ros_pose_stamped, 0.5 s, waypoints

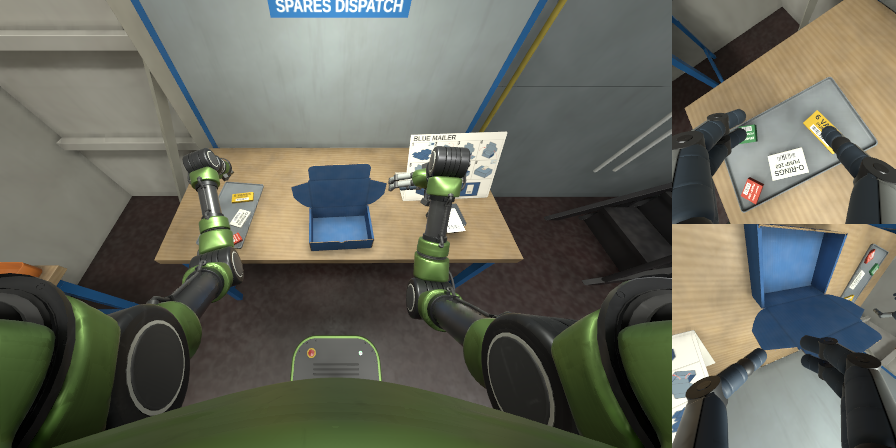R 610 -208 1090, 39 53 -75, -23 85 48, 37, tips 0 -28 145, 12 26 146, -12 26 146. L 716 489 988, 20 53 -83, 78 -60 -19, 83, tips 0 51 146, 12 -49 147, -12 -49 147. Base. Head 0 58. Camera 94 3 1669, 53 0 -85, 0 -100 0
right_pose: {position: {x: 0.6096, y: -0.2083, z: 1.0900}, orientation: {x: -0.057, y: 0.934, z: 0.270, w: 0.226}}
right_gripper: {position: 0.0366}
right_thumb: {thumb_x: 0.0000, thumb_y: -0.0279, thumb_z: 0.1455}
right_index: {index_x: 0.0115, index_y: 0.0258, index_z: 0.1460}
right_middle: {middle_x: -0.0115, middle_y: 0.0259, middle_z: 0.1463}
left_pose: {position: {x: 0.7162, y: 0.4888, z: 0.9883}, orientation: {x: -0.868, y: -0.399, z: -0.209, w: 0.208}}
left_gripper: {position: 0.0830}
left_thumb: {thumb_x: 0.0000, thumb_y: 0.0508, thumb_z: 0.1458}
left_index: {index_x: 0.0115, index_y: -0.0493, index_z: 0.1468}
left_middle: {middle_x: -0.0115, middle_y: -0.0492, middle_z: 0.1468}
base: {forward: 0.0000, left: 0.0000, turn_left: 0.000}
head: {pan: 0.001, tilt: 1.012}

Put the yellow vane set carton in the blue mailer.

right_pose: {position: {x: 0.6154, y: -0.2099, z: 1.0864}, orientation: {x: -0.057, y: 0.935, z: 0.270, w: 0.224}}
right_gripper: {position: 0.0381}
right_index: {index_x: 0.0115, index_y: 0.0252, index_z: 0.1462}
right_middle: {middle_x: -0.0115, middle_y: 0.0259, middle_z: 0.1462}
left_pose: {position: {x: 0.7214, y: 0.4871, z: 0.9852}, orientation: {x: -0.869, y: -0.398, z: -0.207, w: 0.210}}
left_gripper: {position: 0.0832}
left_thumb: {thumb_x: 0.0000, thumb_y: 0.0511, thumb_z: 0.1458}
left_index: {index_x: 0.0115, index_y: -0.0496, index_z: 0.1468}
left_middle: {middle_x: -0.0115, middle_y: -0.0496, middle_z: 0.1468}
base: {forward: 0.0964, left: -0.0148, turn_left: 0.001}
